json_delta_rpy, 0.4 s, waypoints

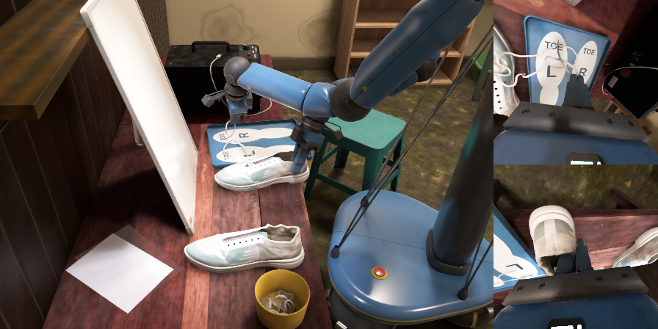R 383 72 57, 24 39 -89, -58 79 19, 9. L 596 -19 132, 17 -39 -91, 44 -80 42, 1. Base. Camera 239 1090 825, 22 -77 -60, -96 -28 1

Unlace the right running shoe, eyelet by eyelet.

{"right": {"position": {"x": -0.6, "y": -0.3, "z": -3.3}, "rotation": {"roll": -0.3, "pitch": 0.0, "yaw": 0.5}, "grip": 0.00}, "left": {"position": {"x": 23.9, "y": -30.1, "z": -85.8}, "rotation": {"roll": -2.9, "pitch": -5.5, "yaw": 1.5}, "grip": 0.00}, "base": {"forward": -0.1, "left": 0.9, "turn_left": 0.0}}
